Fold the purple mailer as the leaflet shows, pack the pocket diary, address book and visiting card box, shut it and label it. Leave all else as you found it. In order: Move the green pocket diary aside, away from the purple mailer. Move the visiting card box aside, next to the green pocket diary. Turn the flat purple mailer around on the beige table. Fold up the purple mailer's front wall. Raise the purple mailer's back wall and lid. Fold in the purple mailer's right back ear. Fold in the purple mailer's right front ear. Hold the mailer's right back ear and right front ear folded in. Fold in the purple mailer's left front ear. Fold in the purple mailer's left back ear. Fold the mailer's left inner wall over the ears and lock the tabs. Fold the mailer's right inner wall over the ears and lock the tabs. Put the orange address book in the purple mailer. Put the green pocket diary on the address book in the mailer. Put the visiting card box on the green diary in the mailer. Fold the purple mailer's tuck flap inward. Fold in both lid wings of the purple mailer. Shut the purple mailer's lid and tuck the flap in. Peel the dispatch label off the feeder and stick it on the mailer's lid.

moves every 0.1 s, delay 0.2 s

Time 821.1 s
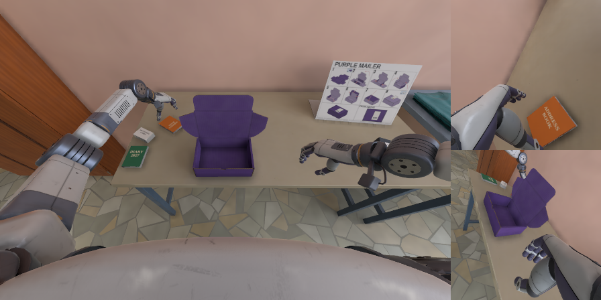C554 R568610319494600506436491576043t515518624i521576625m504576626r488577621l473578609e632519246 L419631411487599509442500418096t515512623i521396625m504394625r487393621l471395602e397581308 E500554

L501529496
L502531497
L501530498
L500526499
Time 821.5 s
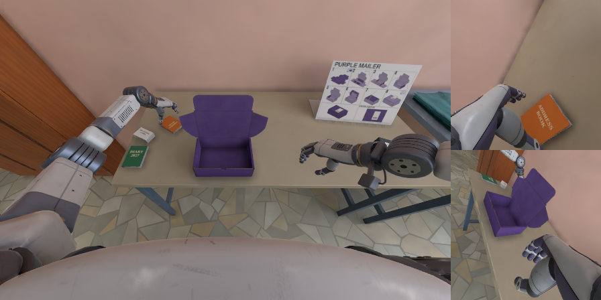C554 R568610319494600506436491576043t515518624i521576625m504576626r488577621l473578609e632519246 L419641410487599509442500418096t515512623i521396625m504394625r487393621l471395602e398585307 E500554

L500522500
L500519500
L500512500
hold
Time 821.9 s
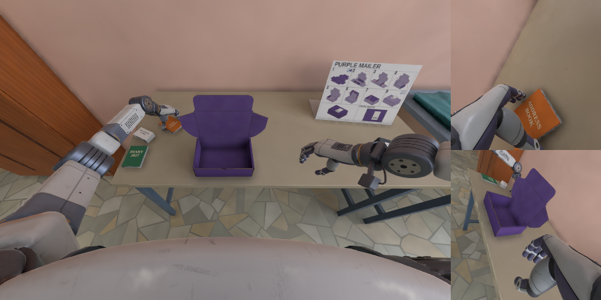C554 R568610319494600506436491576043t515518624i521576625m504576626r488577621l473578609e632519246 L419650409487599509442500418096t515512623i521396625m504394625r487393621l471395602e402588307 E500554

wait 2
Li501497499
Lt500491501i500505500m500505500r500506500l501504502
hold
Lt500492501i500508501m500506500r500505500
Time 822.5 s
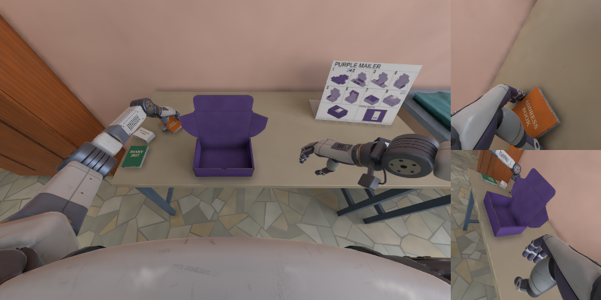C554 R568610319494600506436491576043t515518624i521576625m504576626r488577621l473578609e632519246 L419651410487599510442501418096t515512623i521395624m504393625r487393621l472396602e402588307 E500554

Lt500493501i500508501m500506501r500505500
Lt500493500i500508501m500506500r500506500
Lm500505500r500506500l499496498
Lt501495500i501507501m500505500r500506500
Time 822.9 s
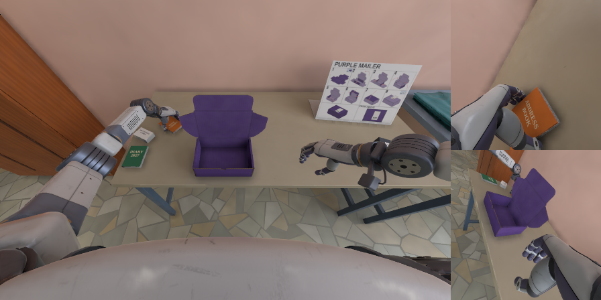C554 R568610319494600506436491576043t515518624i521576625m504576626r488577621l473578609e632519246 L419651410488599510442501418087t514503624i520401625m504401625r487401621l472399604e402588307 E500554

Lt501497501i501503501m500501500r500501500
Lt500488501i500507501m500502500r500502500
Lt500478500i500511501m500504500r500503501l500501500
Lt501472499i500515501m500506500
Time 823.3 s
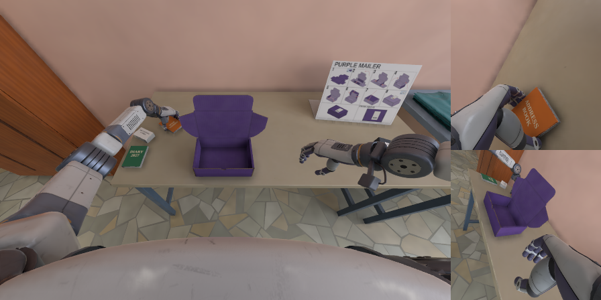C554 R568610319494600506436491576043t515518624i521576625m504576626r488577621l473578609e632519246 L419651410488599510442501418082t515500624i521404625m504404625r487405621l472396602e402588307 E500554

Lm500507500r500504501
Li500515501m500508500
Lr501504500l501511506
Lt500475499
Ll500499500
Ll500499500
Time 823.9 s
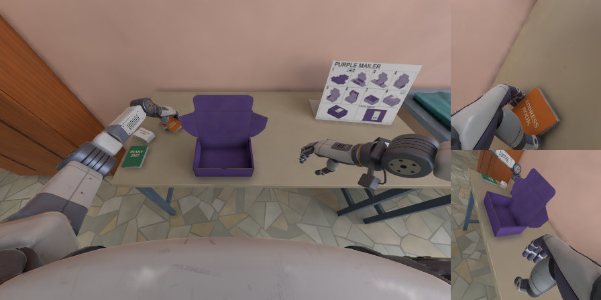C554 R568610319494600506436491576043t515518624i521576625m504576626r488577621l473578609e632519246 L419651410488599510442501418080t515499624i521404625m504404625r487404622l472402605e402588307 E500554

L499501500l500501500
L499491500l500501500e494493500
L499478500
L500462501l500504502
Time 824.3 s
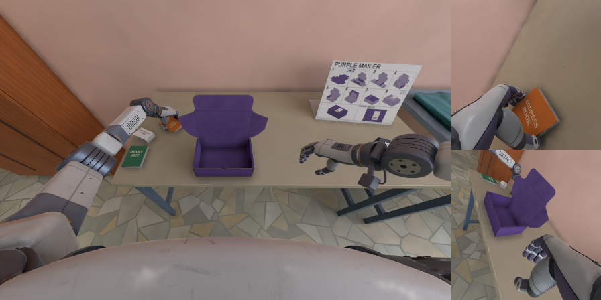C554 R568610319494600506436491576043t515518624i521576625m504576626r488577621l473578609e632519246 L419650409488599509442500418080t515498624i521404625m504404625r488404621l473405607e401588307 E500554

L500454498
L502453491500502500500
L502457481500504500500m501508500l500501500
L504471464500507500500l500501500
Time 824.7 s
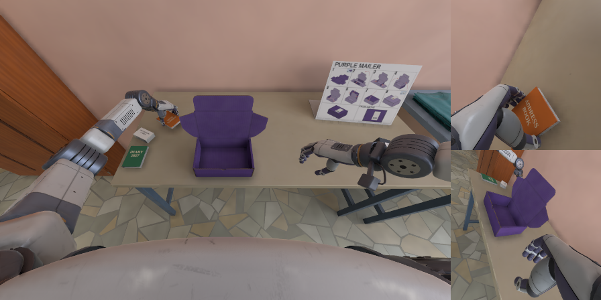C554 R568610319494600506436491576043t515518624i521576625m504576626r488577621l473578609e632519246 L419636409487599509442500418080t515499624i521404625m504404625r488404621l472408608e395583306 E500554

L505484449500510500500
L507493440499512500500e460499460
L508495438499513500500e463495460
L510497439499514500500e467493460
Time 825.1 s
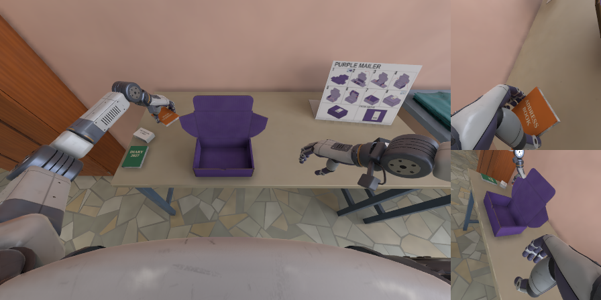C554 R568610319494600506436491576043t515518624i521576625m504576626r488577621l473578609e632519246 L421626394488599511434500425080t515499624i521404625m505404625r488404621l473412610e380582293 E500554

L511498439499514499500e471492461
L512498439499515499500e474489463
L513498440499516499500
L516498445500517500500
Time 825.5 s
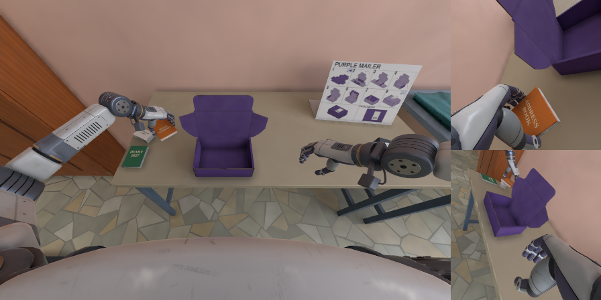C554 R568610319494600506436491576043t515518624i521576625m504576626r488577621l473578609e632519246 L425624370490599513421500438080t515499624i521404625m505404625r488404621l474413610e369578278 E500554

L519499453500517500500
L524500468499518499500
L530500483499518499500
L539501494499518499500
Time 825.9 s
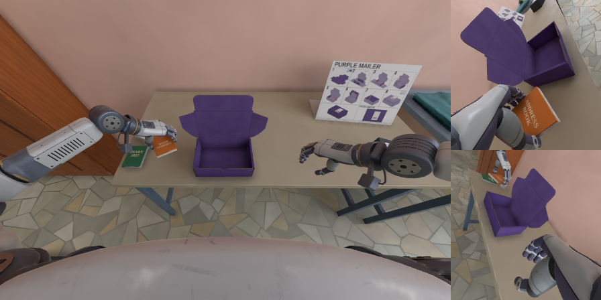C554 R568610319494600506436491576043t515518624i521576625m504576626r488577621l473578609e632519246 L432624350493599515410500457080t515499624i521404625m505404625r488404621l474413610e364575270 E500554

L546502499500517500500
L553502500500517500500
L558502500500516500500
L560503500500514500500
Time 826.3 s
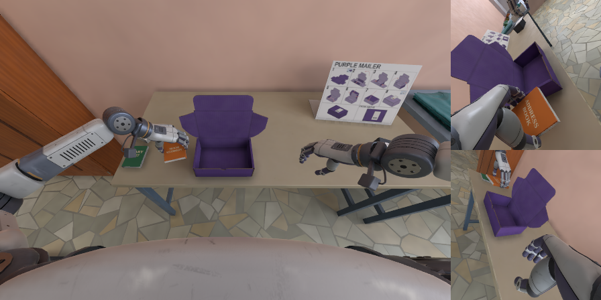C554 R568610319494600506436491576043t515518624i521576625m504576626r488577621l473578609e632519246 L448624347497599516402500480080t515499624i521404625m505404625r488404621l473412610e371582280 E500554

L560504500500512500500
L560506501500508500500e539513534
L559509502
L554515503
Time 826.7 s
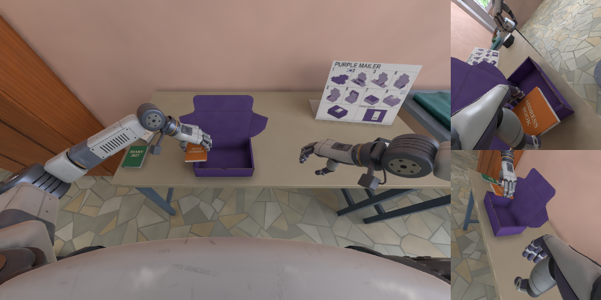C554 R568610319494600506436492576043t515518624i521576625m504576626r488577621l473578609e632519246 L471626347499599516400500499080t515499624i521404625m505404625r488404621l473412610e386589294 E500554

L545523503
L530532502
L516538501
L506537501
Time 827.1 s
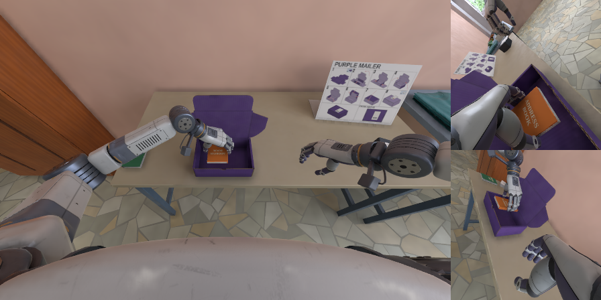C554 R568610319494600506436491576043t515518624i521576625m504576626r488577621l473578609e632519246 L491633348500599515400499500080t515499624i521404625m505404625r488404621l473412610e399595301 E500554

L503532500
L501524500
L501518500
L500510500
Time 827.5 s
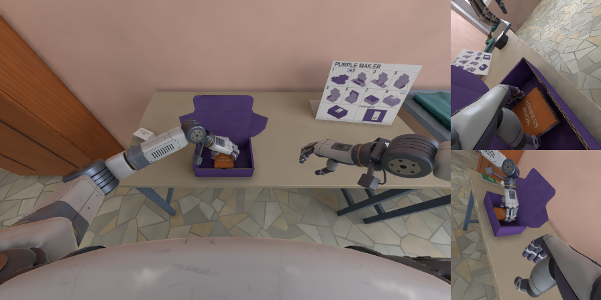C554 R568610319494600506436491576043t515518624i521576625m504576626r488577621l473578609e632519246 L494647349500599516400500500080t515499624i521404625m505404625r488404621l473412609e402600299 E500554

hold
hold
hold
L499503500t499487500i500507501m500504500r500502500l500498500
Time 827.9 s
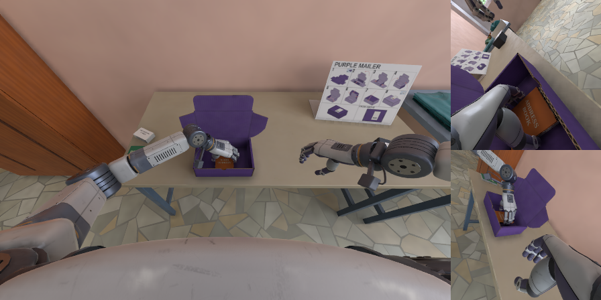C554 R568610319494600506436491576043t515518624i521576625m504576626r488577621l473578609e632519246 L494650349501599516400501500080t515499624i521404625m505404625r488404621l473412609e403601298 E500554

Lt500499500i500500501m500500501r500500501l500500501
Lt500502500i500498500m500498500r500498500l500498499
Lt500504500i500496500m500496500r500496500l500497499
Lt501510500i500494500m500490500r500491500l500491496
Lt501513498i500493499m500492500r500493500l499486494
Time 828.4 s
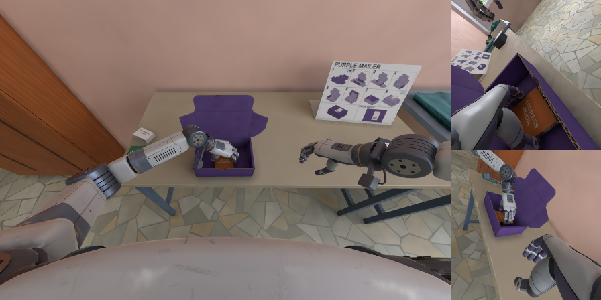C554 R568610319494600506436491576043t515518624i521576625m504576626r488577621l473578609e632519246 L494650349501599516400501500084t514501624i521402625m504402626r488403622l474412609e403601298 E500554

Lt501510498i501493499r500494500
Lt500504499i501494498m500496499
Lt499500500i500498499l499495498
Lt500499500i500501500
